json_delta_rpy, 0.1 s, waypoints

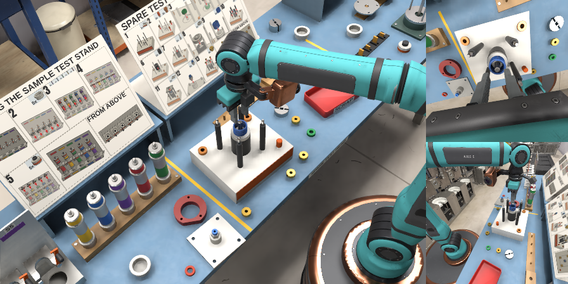R 551 66 222, 0 1 -100, -33 -95 -1, 29. Camera 135 782 1216, 35 -49 -80, -86 -50 -7

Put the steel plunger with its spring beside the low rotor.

{"arm": {"position": {"x": 0.5, "y": -1.2, "z": -1.0}, "rotation": {"roll": -0.5, "pitch": 0.2, "yaw": 0.3}}}
